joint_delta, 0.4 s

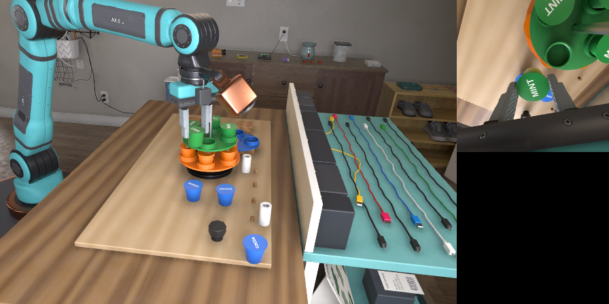R joints 30 18 76 0 86 22, 741 -391 170, 0 -1 -100, 79 62 0, 47. Camera 820 -1137 492, 0 89 -45, 100 2 4

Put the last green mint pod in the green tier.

R461501499505502574498
